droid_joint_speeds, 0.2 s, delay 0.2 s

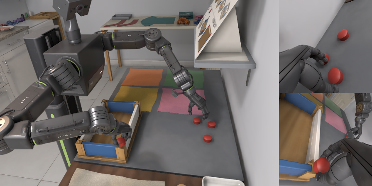R joints 114 103 -119 130 107 -62 -43, 332 -310 109, -2 0 -100, 42 91 0, 27, tips 12 17 104, 20 57 106, 5 57 105, -8 36 47, -18 35 43. L joints 94 11 -118 73 70 -38 55, 626 -22 41, 0 0 -100, -91 42 0, 56, tips 12 -5 104, 20 -73 105, 6 -74 105, -8 -34 55, -18 -33 50. Torso joints 645. Base. Camera 581 -908 713, -22 82 -52, 97 21 -7

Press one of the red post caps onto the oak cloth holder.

[-0.02, 0.00, -0.04, -0.02, 0.01, 0.08, -0.06, 0.84, 0.000, 0.000, 0.000, 0.000, 0.000, 0.000, 0.000, 0.000, 0.000, 0.000, 0.000, 0.000, 0.000, 0.000, 0.000, -0.05, 0.00, -0.01, -0.02, -0.06, 0.03, 0.03, 0.30, 0.000, 0.000, 0.000, 0.000, 0.000, 0.000, 0.000, 0.000, 0.000, 0.000, 0.000, 0.000, 0.000, 0.000, 0.000, 0.000, 0.000, 0.000, 0.00]
